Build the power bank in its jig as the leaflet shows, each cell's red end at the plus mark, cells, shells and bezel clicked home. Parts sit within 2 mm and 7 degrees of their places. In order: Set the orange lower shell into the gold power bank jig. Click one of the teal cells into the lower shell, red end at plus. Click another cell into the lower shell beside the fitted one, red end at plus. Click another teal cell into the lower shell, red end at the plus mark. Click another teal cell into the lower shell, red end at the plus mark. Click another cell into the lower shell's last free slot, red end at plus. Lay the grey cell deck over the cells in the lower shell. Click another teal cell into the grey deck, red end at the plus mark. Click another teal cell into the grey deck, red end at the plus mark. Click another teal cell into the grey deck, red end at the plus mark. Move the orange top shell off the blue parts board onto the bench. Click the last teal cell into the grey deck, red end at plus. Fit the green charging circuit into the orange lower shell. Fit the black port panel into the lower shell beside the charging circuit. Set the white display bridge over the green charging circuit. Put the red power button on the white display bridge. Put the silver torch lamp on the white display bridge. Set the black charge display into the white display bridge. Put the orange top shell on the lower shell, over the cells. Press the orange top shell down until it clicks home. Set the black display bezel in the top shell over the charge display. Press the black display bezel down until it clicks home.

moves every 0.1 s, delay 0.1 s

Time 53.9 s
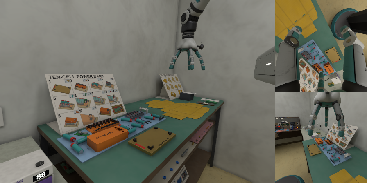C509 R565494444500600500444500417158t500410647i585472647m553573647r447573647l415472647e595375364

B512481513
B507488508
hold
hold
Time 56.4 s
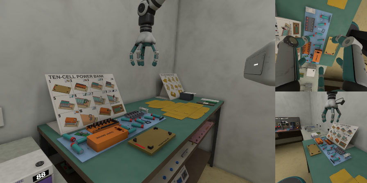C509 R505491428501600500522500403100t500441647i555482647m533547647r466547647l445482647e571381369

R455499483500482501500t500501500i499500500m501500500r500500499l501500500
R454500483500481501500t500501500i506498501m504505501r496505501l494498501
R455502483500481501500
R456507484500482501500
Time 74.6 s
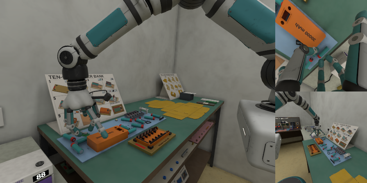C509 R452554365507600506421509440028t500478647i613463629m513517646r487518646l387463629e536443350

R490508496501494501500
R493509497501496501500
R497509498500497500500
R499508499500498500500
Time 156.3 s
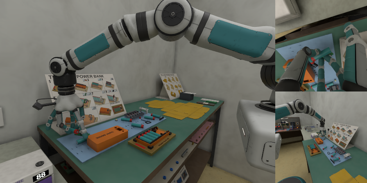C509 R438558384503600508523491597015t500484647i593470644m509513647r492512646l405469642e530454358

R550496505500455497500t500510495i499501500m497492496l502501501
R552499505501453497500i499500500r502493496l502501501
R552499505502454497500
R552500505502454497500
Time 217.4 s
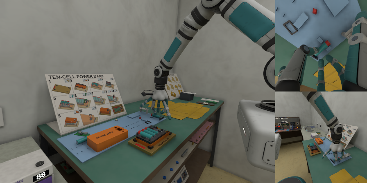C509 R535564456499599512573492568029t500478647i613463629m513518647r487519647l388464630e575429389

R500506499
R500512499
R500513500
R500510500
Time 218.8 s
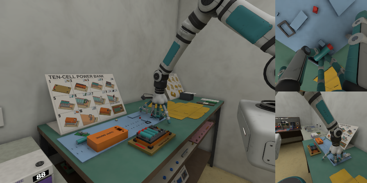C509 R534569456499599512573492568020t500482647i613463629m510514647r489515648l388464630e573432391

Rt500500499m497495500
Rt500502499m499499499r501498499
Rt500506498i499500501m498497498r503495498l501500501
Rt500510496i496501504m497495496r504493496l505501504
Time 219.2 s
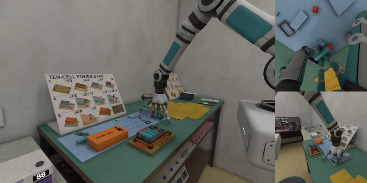C509 R534569456499599512573492568018t500482647i613463629m508512647r490514647l388464630e573432391

Rt500511495i492502507m496494496r505492496l506502505
Rm496493496r504493496l506502505
Ri493502505l506502505
Ri494502505m497493496l506502505
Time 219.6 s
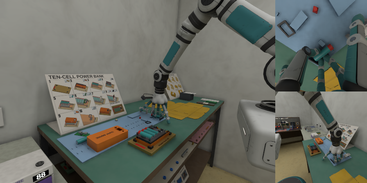C509 R534569456499599512573492568015t500483647i605465636m508512646r491513647l394466635e573432391

Ri494502505l506502504
R501498500i494502504l506502504
R500489499i497501502l507502504
R500478496i498501501l507502504
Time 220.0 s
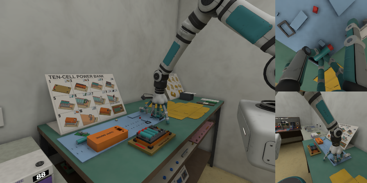C509 R535569456499599512573492568015t500483647i599468641m507512646r491513646l401468640e573431390

R498468485500500502500i497501502m498493496l507502504
R497465472499500503500l507502504
R495475459499500505500
R494489449498500506500
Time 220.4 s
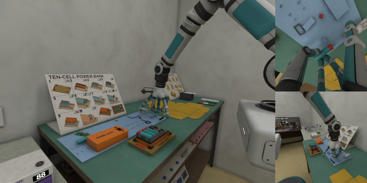C509 R533556448496599512573495568015t500483647i596468642m508512646r491513646l409470644e578422379

R493497445498500506500
R493498445498499507500
R493499445498499507500
R494499445498500507500
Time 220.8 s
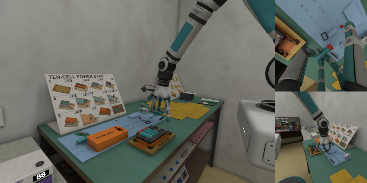C509 R530555425487599509573503568015t500483647i595469643m508512646r491513646l411471645e582415367

R494499445498500507500t500510494m498492496r502493497
R494499445498500506500
R494500448498500506500
R494500454498499506500
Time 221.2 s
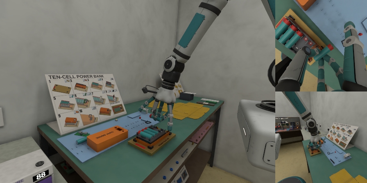C509 R526555401478597508573511568015t500483647i595469643m508512646r491513647l411471645e587411356

R496501468498499504500
R498502481499500503500
R499502491
hold
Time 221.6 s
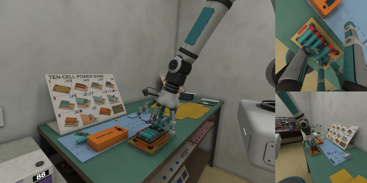C509 R524556388472596506571516568015t500483647i595469643m508512646r491513647l411471645e588411353

hold
hold
Rt500510495m499492496
hold
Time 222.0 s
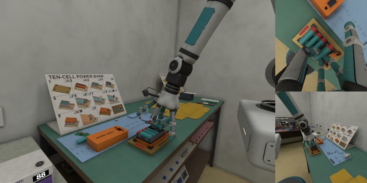C509 R524556388472596506571516568015t500483647i595469643m508512646r491513647l411471645e588411353

hold
R500502501501497500500
R500504501502495500500
R500505500
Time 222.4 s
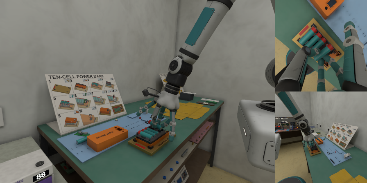C509 R524557388472596506569516570015t500483647i595469643m508511646r491513647l411471645e587411354

R501504500500499500500
R501503499497500498500
R501501500495500495500
hold
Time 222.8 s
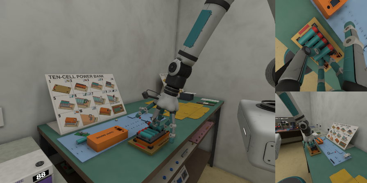C509 R524558388474596504569516571015t500483646i595469643m508512646r491513647l411471645e585412355

R502501500499500498500
hold
hold
R501499500
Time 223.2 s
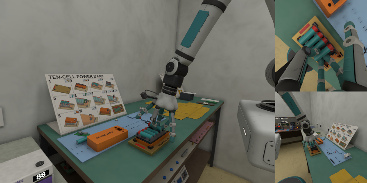C509 R524558388477597502569515571015t500483646i595469643m508512646r491513647l411471645e584412355

hold
hold
hold
Rt500509496m499493497r501494498
R501500500t500504498m500497499r501497499
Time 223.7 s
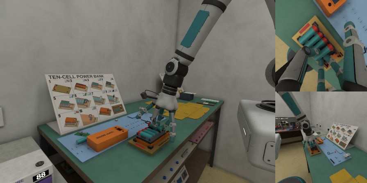C509 R524558388477597502569515571015t500483647i595469643m508512646r491513647l411471645e584412355

R501501500t500499500m501500500r500500499
Rr500500499
Rm501500499r499500499
Rt500498500m501500499r499500500
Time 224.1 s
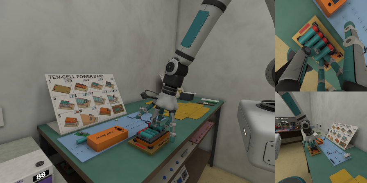C509 R524558388477597502569515571018t500483646i595469643m509513647r491515647l411471645e584412355

Rt500496500m502501499r498501500
Rt500495501m502502500r497502500
Rt500494501
Rt500494502r499501500
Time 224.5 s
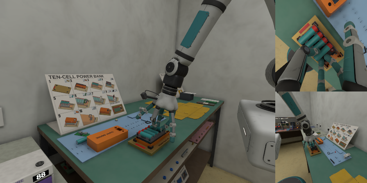C509 R524558388477597502569515571021t500482645i595469643m511514646r488516647l411471645e584412356

Rt500493502
hold
R500499499t500493503
R500494499t500492503
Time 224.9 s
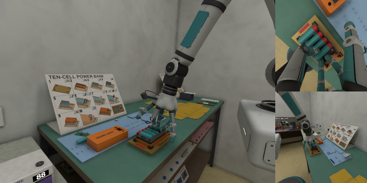C509 R524558388477597502569515571024t500480645i595469643m511515646r488517647l411471645e584412355

R500487499
R494486499496498496500t500498501i503499498m501501500l496499498
R488489498492495491500t500504499i509497494m501502500l487496492
R486495498492494490500t500505499i510497493l484495490
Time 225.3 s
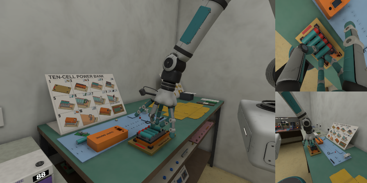C509 R521553387485599494567514573027t500476647i601467639m512516646r488517647l404469642e584412355

R489498498494495492500i509497494l485495490
R494502499496497495500i505499496l489497492
R498506500t500501500i504499496l492498493
R501508500i507498494l495498495
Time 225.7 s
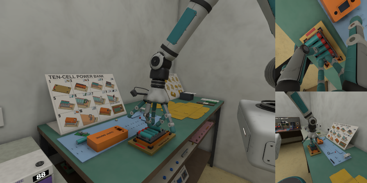C509 R518555387492599489565514575025t500479647i607465634m512517646r488515646l390465632e578414358

R501509500
R502510500r499503502l498499498
R502512499r498506503
R502514499m501504503r497508504l499500500
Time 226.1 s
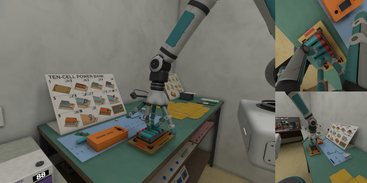C509 R518557387491599490565513575018t500479647i613463629m511512643r491510643l388463629e577415359

R502515499r495511506
R502511499m503509506r495512506
Rm505511507r495514507
Rt500498501m506512507r494516507
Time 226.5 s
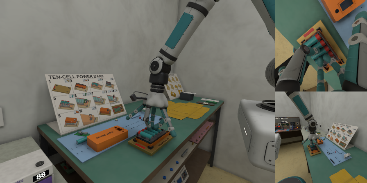C509 R518558387491599490565513575015t500480646i613463629m509510643r490510643l387463629e576415360

Rm507514508r493517508
Rt500497501m508516508r493519508
Rm509517509r492520509
Rt500496502m509519509r491522509
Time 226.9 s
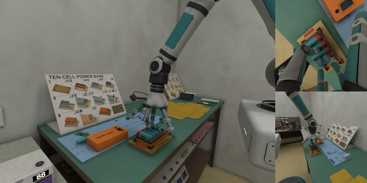C509 R518558386491599491565513575016t500480646i613463629m509510643r491511643l387463629e576415360

Rm510520509r490523509
R503509500t500492502m513525508r487527509
R503505501t500487502m517529507r484531508
R503500501t500482502m520534506r480536507
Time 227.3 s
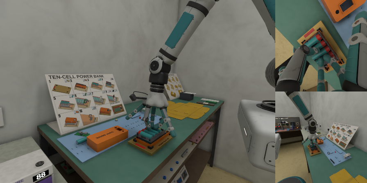C509 R517557386491599490565513575029t500471647i613463629m511516645r489516645l387463629e576415359

R504495502t500486500m524537504r476539504
R501494502499496500500m525538502r475541502
R493496501500489500500t500494499m517524498r480530497
R483495499501484500500t500493500m501498498r498498498
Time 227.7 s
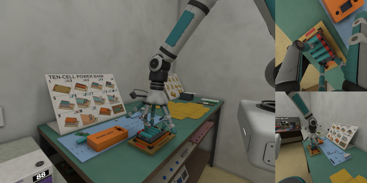C509 R516555387493599489557513581098t500459647i613463629m535553647r464556647l387463629e577415359

R479497498501480499500t500491500m495489499r505487499
R478499498501478499500t500489500m496491500r505488500
R478499499502478500500t500491500m500498500r501495500
R478499499502479500500
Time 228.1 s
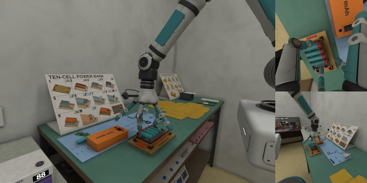C509 R507555386497599490532511594090t500448647i613463629m531543647r469544647l387463629e570418360

R479499499502478500500
R478499499502478500500
R478500499502478500500
R478500498502478501500
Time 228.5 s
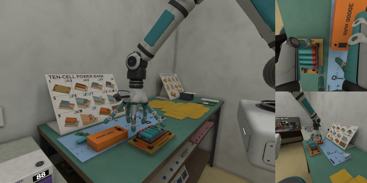C509 R496555385501600493496507600092t500446647i613463629m532544647r468544647l387463629e563421360

R478499499501479501500
R479499499501479501500
R478499499502478501500
R478499498502478501500
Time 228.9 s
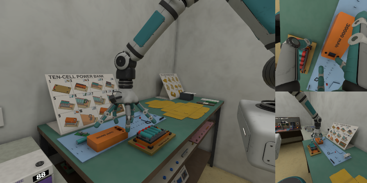C509 R486555384502600496464505593092t500446647i613463629m532544647r468544647l387463629e557425360

R478499498502479501500
R479500499501479501500
R480500499501479502500
R482501500501481502500
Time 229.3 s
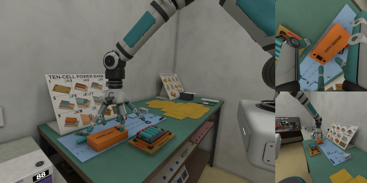C509 R476555384502600498437502577092t500446647i613463629m532544647r468544647l387463629e552429359

R485504499501484501500
R489507499501489501500
R494510500501494501500
R499509500
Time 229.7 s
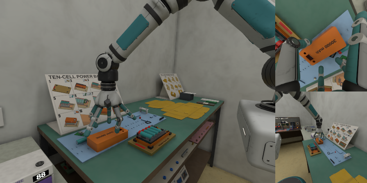C509 R472559384501600500426501567092t500446647i613463629m532544647r468544647l387463629e548432359

R501506500500499501500
R501503500
hold
hold
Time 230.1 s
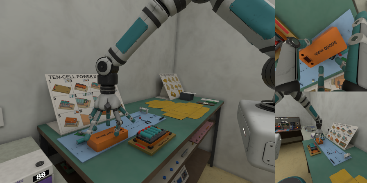C509 R472560384500600500426500567092t500446647i613463629m532544647r468544647l387463629e547433359

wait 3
R501505501
R501512501
R501514500
R501511500
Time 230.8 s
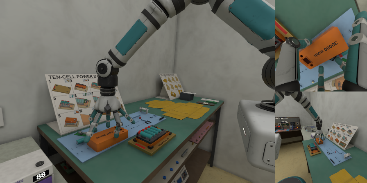C509 R472564384500600500426500567092t500446647i613463629m532544647r468544647l387463629e545435360

hold
hold
hold
hold
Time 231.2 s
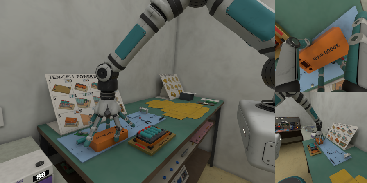C509 R472566384500600500426500567092t500446647i613463629m532544647r468544647l387463629e545436360

Rt500502500m499499500r501499500
Rt500505500m497496500r503496500
Rt500505500
Rt500506500m497496500r503496500
Rt500500499m497496499r500500499
Rt500504499m498498499r502497499
Rt500507498i497501503m497496499r504495499l503501503
Ri494502505l506502505
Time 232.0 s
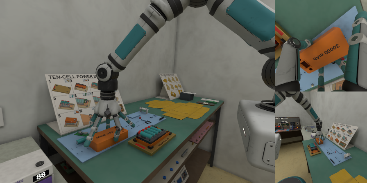C509 R472566384500600500426500567084t500450647i613463630m529541647r470541647l387463630e545436360

Ri493502506r503496499l507502506
Ri494502505m498495499l506502505
Ri494502505r502495499l506502505
Ri494502504l506502504
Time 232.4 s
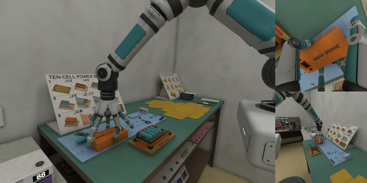C509 R472566384500600500426500567083t500451646i605466636m529541646r471541646l395466636e545436360

hold
R501498500
R502492497i496501502l504501502
R503486492i495502503l505502503
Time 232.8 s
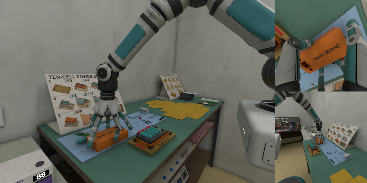C509 R472565383500600500426500567083t500451646i599468640m529541646r471541646l401468640e545435360

R507488480
R510494467i496501502r501495499l504501502
R512498458
R513499455
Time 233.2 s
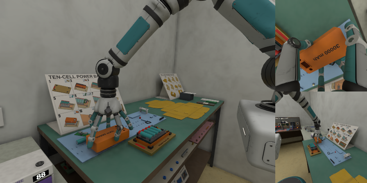C509 R475562373500600500426500567083t500450646i594469642m529541646r471540646l406469642e549430354

R512499459
R510499466499501499500
R507503478
R504507488
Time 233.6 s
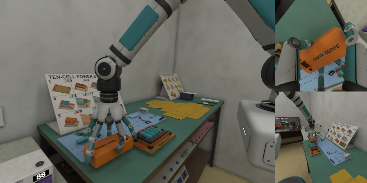C509 R479563356501600500426501568083t500450646i593469643m529540646r471540646l407469643e550428347

R502505496m499495499
hold
hold
hold
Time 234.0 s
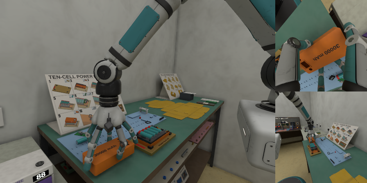C509 R479564355501600499426501568083t500450646i593469643m529540646r471540646l407469643e550428347

hold
R501499500
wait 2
R501502500
R501505500500499500500
R501506500
R501505500
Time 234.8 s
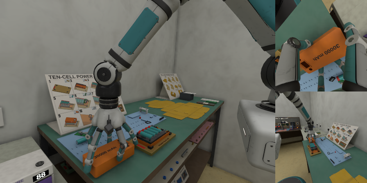C509 R479567355501600499426501567083t500450646i593469643m529540646r471540646l407469643e548429347

hold
hold
Rm500495500
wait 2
Rt500503500m500497500r500497500
Rt500501500m499500500r499500500
Rt500499500m500501500
Rr499501500
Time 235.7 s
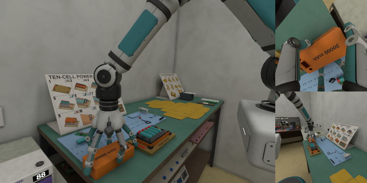C509 R479567355501600499426501567085t500449647i593469643m529541647r470541646l407469643e548430347

Rt500499500m501501500r499501500
Rt500499500m502501500
Rt500499500m502501500r499501500
Rr499501500
Ri507498496l493498496
Ri512496493m500501500l487496492
R501495500i513496491l485495490
R501489500i512496491l489496491
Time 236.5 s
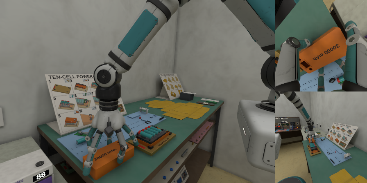C509 R479567355501600499426501567089t500447647i602467638m531542647r469542646l398467638e548430347

R502485500i508498493l493498494
R502486500i506498495l495499496
R501490500
Ri503499497
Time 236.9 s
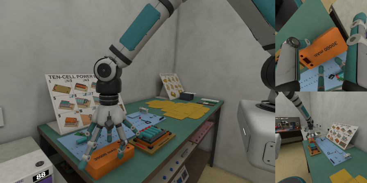C509 R479562354501600499426501567089t500447647i611464631m531543647r469542646l387464630e551427347

hold
hold
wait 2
R502495501t500504500m498497500r502497500
R501493501t500507500m496494500r504495500
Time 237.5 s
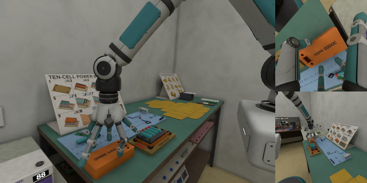C509 R479561355501600499426501567088t500448647i611464631m531542647r469542646l387464630e551427347

R499492502t500510500m494492500r506492500
R496493505t500511500m493491500r507491500
R492495508t500511500m493491500r507491500
R489498510499499499500t500511500m493490500r507491500
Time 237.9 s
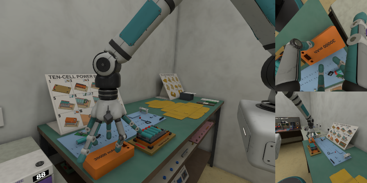C509 R478558356501600499426501567067t500459647i611464631m525534647r475534646l387464630e551427347

R487499512t500511500m493490500r507491500
R485499514499499499500t500511500m493490500r507491500
R485499515499499499500t500511500m493490500r507490500
R484499515t500506500m497495500r503496500
